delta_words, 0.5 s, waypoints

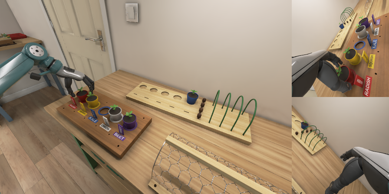R 446 179 102, 0 100 0, 46 0 89, 96, tips 15 -12 123, 21 106 124, 4 106 125. L -307 346 488, 3 100 1, -93 3 -36, 65, tips 15 -7 125, 24 -87 126, 6 -86 125. Base. Head 27 37. Camera 418, 0 61 79, 100 0 0

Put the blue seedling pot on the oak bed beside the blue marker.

R right 0 L right 28 up 51 near 1 open 1t500501500i500500500m500500500 E499500
